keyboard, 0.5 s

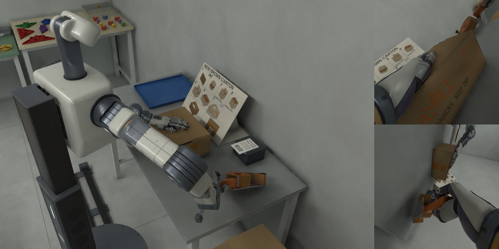R 151 1030 984, 71 50 49, -57 1 82, 13, tips 9 31 123, 30 54 123, 10 64 127, -10 43 56, -22 42 51. L -79 1087 1370, 44 89 -9, -89 45 8, 28, tips 51 -105 74, 27 -143 97, 5 -153 102, -17 -145 97, -40 -123 85. Base. Camera 1154, 0 59 80, 100 0 0

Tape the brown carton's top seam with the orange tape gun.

R> d11 r72 w8 i6 e1 j2 x13 thumb 4 1 -1 index 0 -1 -1 middle -1 -1 -1 L> x3 thumb -2 -1 0 middle 0 1 1 little -1 -1 -1
